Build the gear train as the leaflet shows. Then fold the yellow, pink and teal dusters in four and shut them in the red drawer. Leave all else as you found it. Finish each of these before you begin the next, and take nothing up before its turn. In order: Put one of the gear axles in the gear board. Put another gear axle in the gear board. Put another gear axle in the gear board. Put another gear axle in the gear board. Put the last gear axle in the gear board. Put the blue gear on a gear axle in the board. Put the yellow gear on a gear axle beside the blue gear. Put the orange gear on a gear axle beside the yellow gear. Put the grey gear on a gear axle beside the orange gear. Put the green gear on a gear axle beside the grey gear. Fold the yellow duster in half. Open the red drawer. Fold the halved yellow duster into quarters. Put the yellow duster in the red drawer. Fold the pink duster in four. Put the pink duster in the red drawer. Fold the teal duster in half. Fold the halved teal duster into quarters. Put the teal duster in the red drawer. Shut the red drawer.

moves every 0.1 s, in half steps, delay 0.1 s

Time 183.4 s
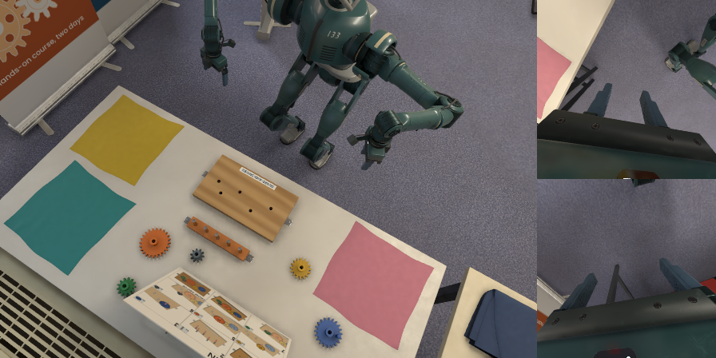C564 R460788503500600499570499429110e464690565 L597754385500600500510500599050e660724418

R473478512494534502500e503506538
R471476516492542501500e507506545
R471472516490546501500e508506549
R471470518488552499500e510510553
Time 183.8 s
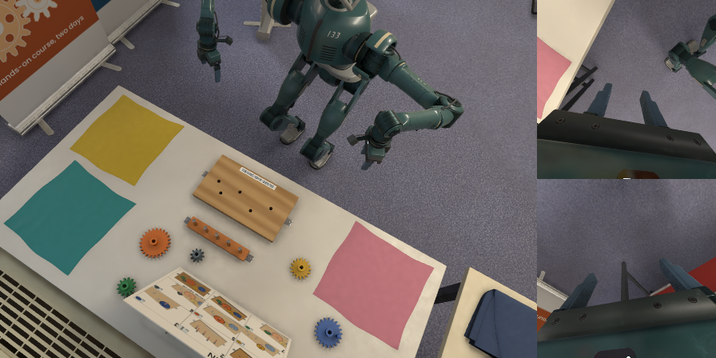C564 R455783505498600495551496414110e465690572 L597754385500600500510500599050e660724418

R468470520486556497500e512512555
R468472522484560495500e513518559
R472472522483564493500e511526561 Le500492502
R474472520481568490500e511532559
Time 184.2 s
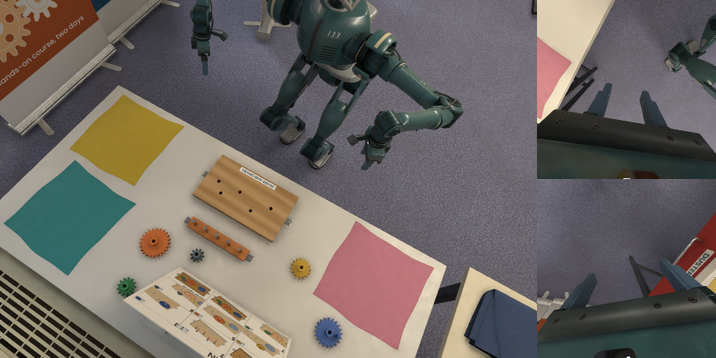C564 R448777509496599486513486402110e467693584 L597754385500600500510500599050e660724418

R477474516479570486500e512538557
R481476515479570482500e510548553
R485480511478570478500e508554549
R490482503476572474500e507562545
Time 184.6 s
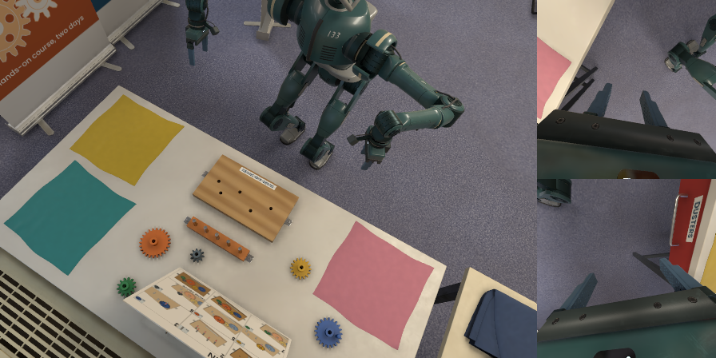C564 R444772513496596474462474411110e469702597 L597754385500600500510500599050e660724418

R494484496476570470500e503566536
R499486488477568466500e498574526
R504486478475566462500e495576516
R509486467475562458500e491580507
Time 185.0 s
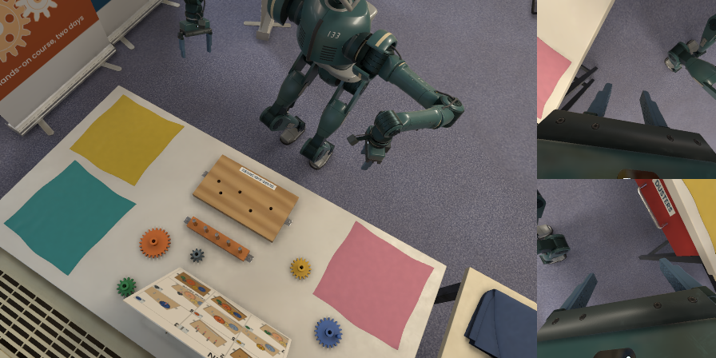C564 R442768512499591459419475447110e470716605 L597754385500600500510500599050e660724418

R512482451473556458500
R515482435471546460500e480580478
R516480419469534463500e477578466
R520476403468522471500e472566452
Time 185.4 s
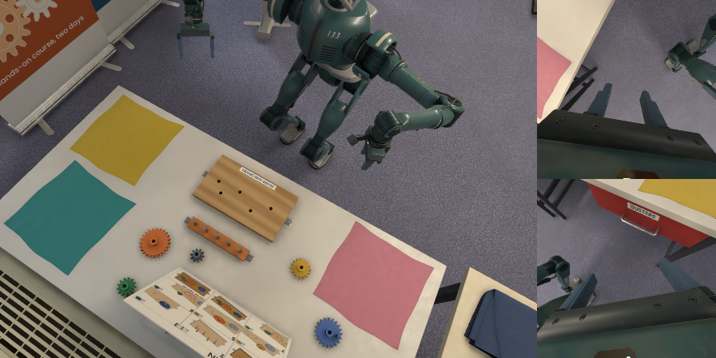C564 R445765502505581442401497488110e467732604 L597754385500600500510500599050e660724418

R524476394470514476500e470556442
R532478392474506478500e469548431
R538486395482502477500e468536419
R546496399494502473500e469524413
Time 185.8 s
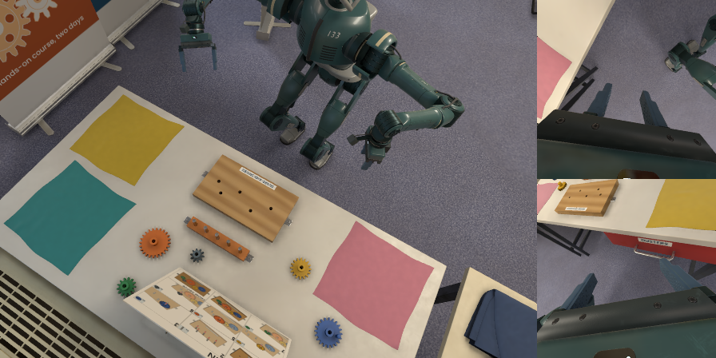C564 R451760480512565425401515498110e461745591 L597754385500600500510500599050e660724418

R555508408508500469500e469512403
R560516422521500467500e474500400
R563520433533502468500e478488398
R564518445540506471500e484478400
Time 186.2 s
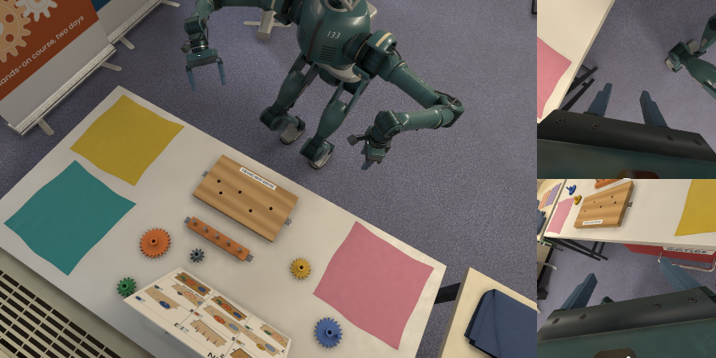C564 R462761461526565428407537500110e455749571 L597754385500600500510500599050e660724418

R564516455546508477500e490468401
R557512464547508486500e495460405
R548508472547510494500e501452410
R540504479546514502500e506446418
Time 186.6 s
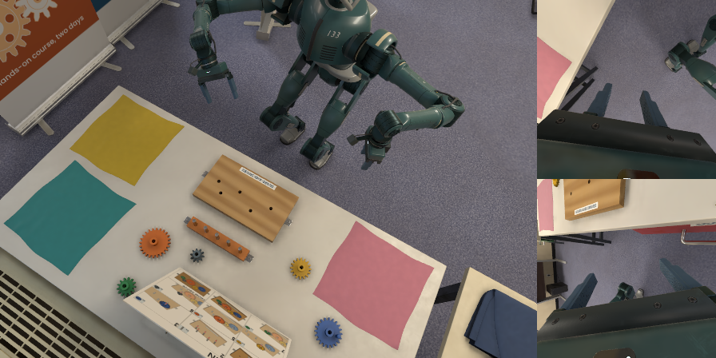C564 R475764451534580450414548518110e453742550 L597754385500600500510500599050e660723418

R531500486542516507500e510440427 Le500504500
R523498492539518511500e513442435 Le500508500
R514494495535518515500e519442439
R510486497531518516500e520446449 Le500498500
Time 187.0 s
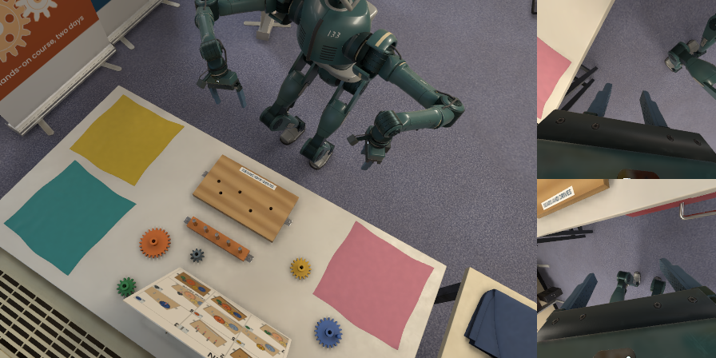C564 R482765448526593474416535541110e455731534 L597754385500600500510500599050e660724418

R504486500527520518500e522450456
R500486500523518518500e521454462
R500488502519516516500e518464471
R498486502515514515500e518466475
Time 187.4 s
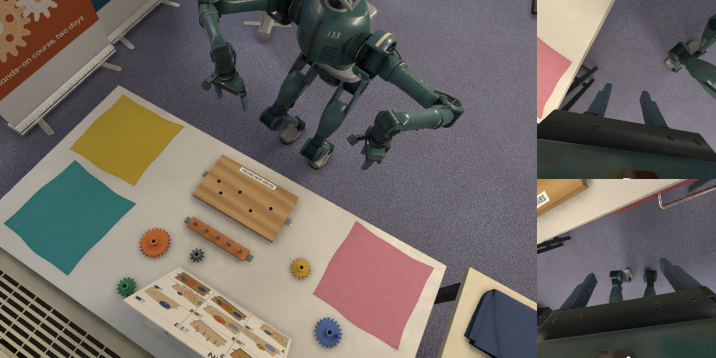C564 R483762447511599491420514558110e459720525 L597754385500600500510500599050e660724418

R498488502511512513500e516472481
R498490500507508511500
R498492502506506506500
hold
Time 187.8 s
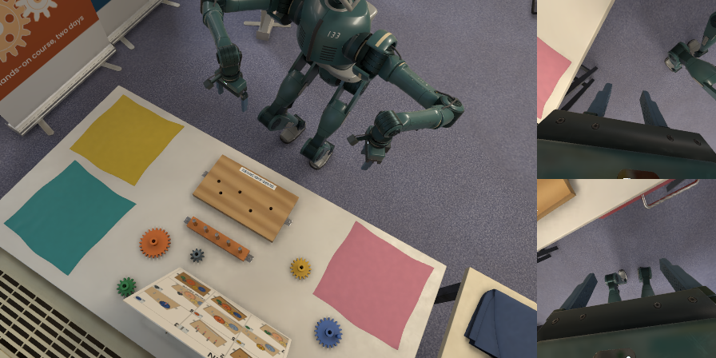C564 R482760448501600499424502566110e462714521 L597754385500600500510500599050e660724418

hold
hold
B502501501
B508503502
B517506505
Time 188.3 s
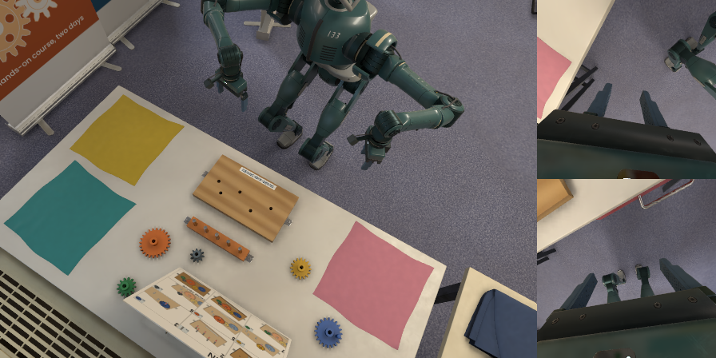C564 R482759448500600500425500566110e463714520 L597754385500600500510500600050e660724418

B528510508
B537514512
B545517514
B552519516
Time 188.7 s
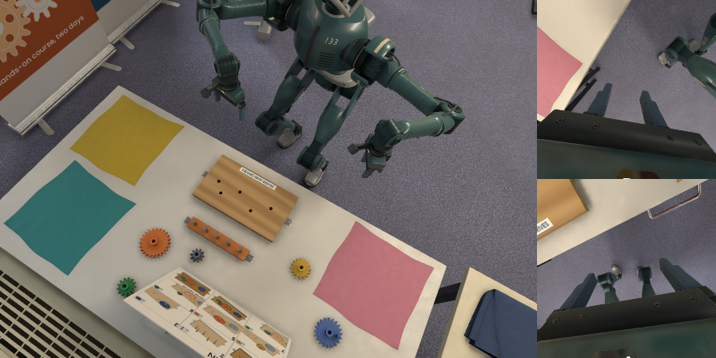C564 R480759435500600500424500565110e459714507 L596754375500600499508501600050e658724409

B558521517
B562524519
B564525520
B565525520
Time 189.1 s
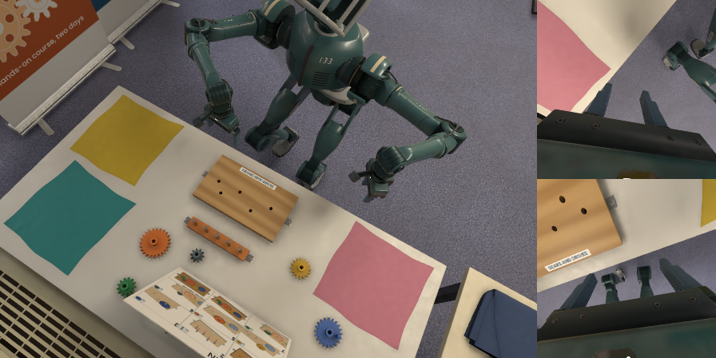C564 R475759407500600500421500561110e451714477 L595754353500600500503500600050e655724389

B565525520
B563524519
B559522518
B555521517
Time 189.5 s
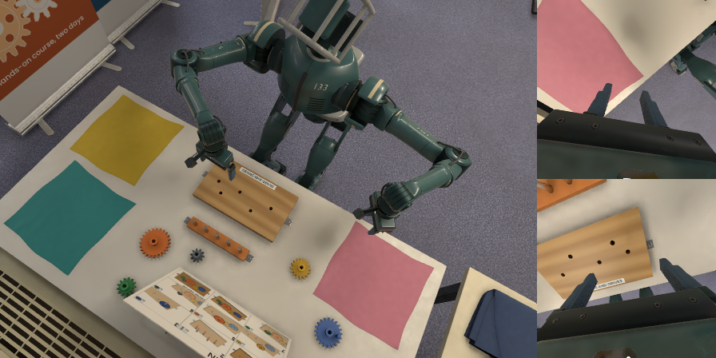C564 R473759373500600500417500556110e444714442 L595754326500600500497500600050e653724367

B548518515
B541515513
B533512510
B524509507
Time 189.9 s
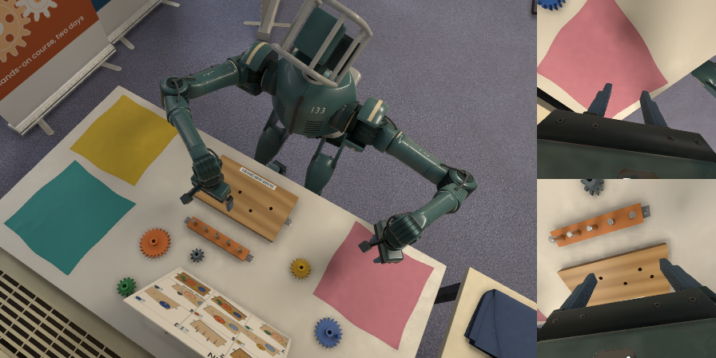C564 R472759347500600500415500552110e440714415 L596754306500600500492500600050e652724349

R500500500 B513505504
hold
L500498502500500500500
hold
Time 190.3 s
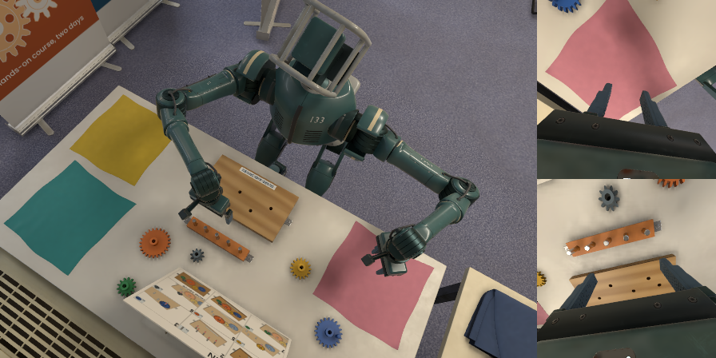C564 R472759339500600500414500551110e439714406 L597754300500600500491500600050e652724343

hold
hold
hold
R504500496500500500497
R509502489500500500487
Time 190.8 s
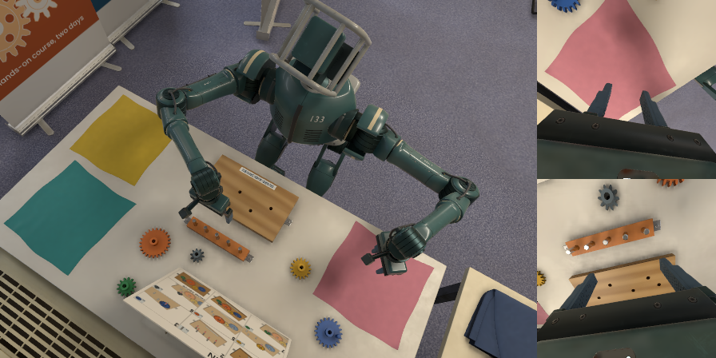C564 R472759339500600500414500551110e439714407 L597754300500600500491500600050e652724344

R518504479
R524508472500500500484
R531508466
R535510461500498500483
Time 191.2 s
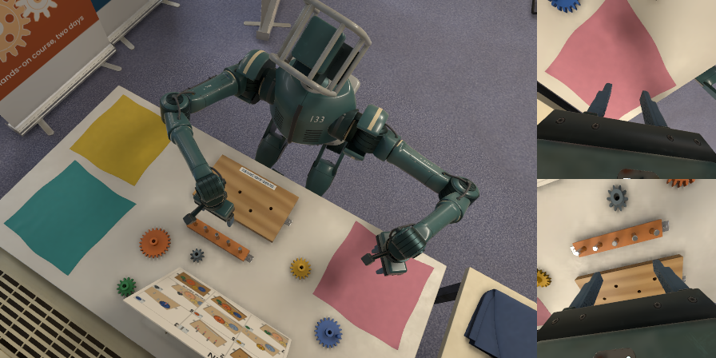C564 R476760335500600500414500551085e442714403 L597754300500600500491500600050e652724344

R537510457
R537510457500500500482
R537510457
R537510459498500500484
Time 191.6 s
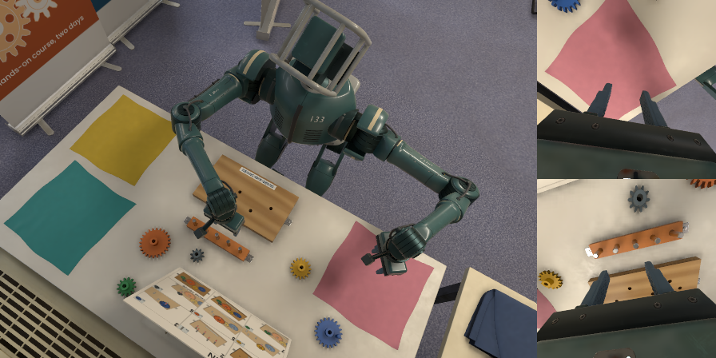C564 R484762326500600501414500551058e451715395 L597754300500600500491500600050e652724344

R535512461
R531514464500498500490
R524518470
R520522477500500500496
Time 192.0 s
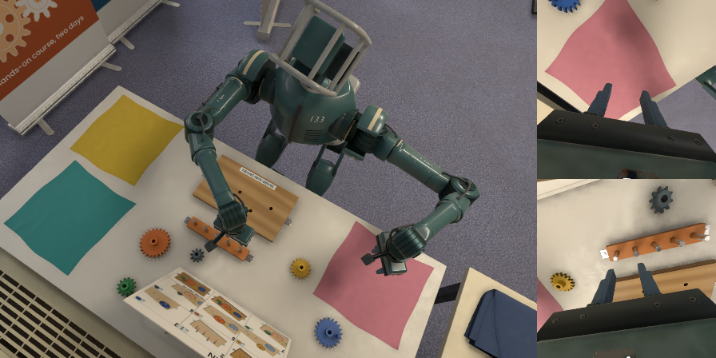C564 R491765318500600501413500550039e461716388 L597754300500600500491500600050e652724344

R513524483
R509522489
R507516492
R502510494
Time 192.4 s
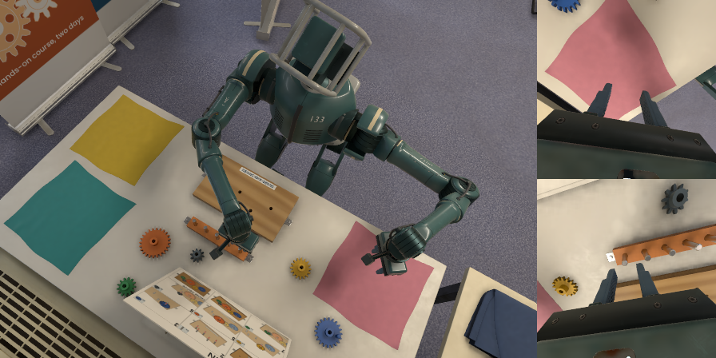C564 R494770315500600501413500550035e466719385 L597754300500600500491500600050e652724344

hold
R500502500500500500497
R500500500498500500497
R500500500
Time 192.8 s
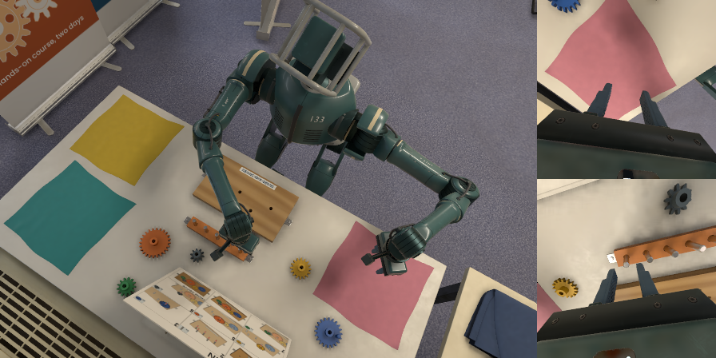C564 R494771314500600500413500550035e467720384 L597754300500600500491500600050e652724344

R500500500500500500500
hold
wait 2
R500502500
R500508500
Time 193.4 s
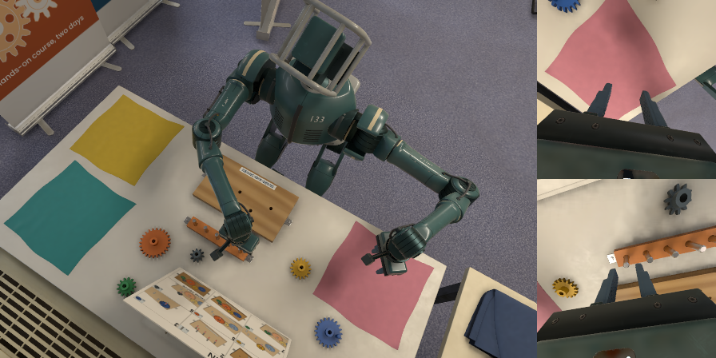C564 R494771314500600500413500550032e467720385 L597754300500600500491500600050e652724344

R500516500
R500522500500500500497
R500526498
R498530498500500500496
